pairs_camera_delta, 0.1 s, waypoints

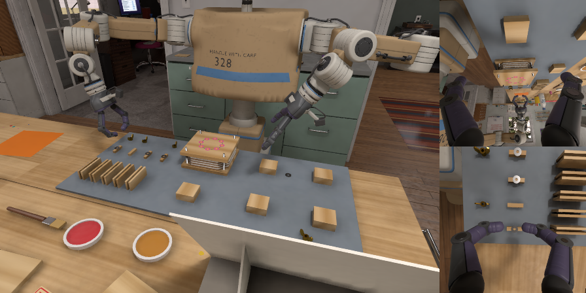R -332 -43 885, 34 86 38, -31 48 -82, 28, tips 0 -23 130, 0 22 131. L 142 -39 772, -57 61 55, -30 47 -83, 126, tips 0 90 136, 0 -89 137. Base. Camera 482, 0 -87 -50

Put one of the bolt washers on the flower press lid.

R: position x=-6 y=+8 z=+4 rotation rx=-0.2 ry=+0.2 rz=-0.6 grip=+1 thumb thumb_x=+0 thumb_y=+0 thumb_z=+0 index index_x=+0 index_y=+0 index_z=-1 | L: position x=+17 y=+1 z=-5 rotation rx=+0.6 ry=+0.4 rz=-0.3 index index_x=+0 index_y=+0 index_z=+0 | base forward=+0 left=+0 turn_left=+0.0
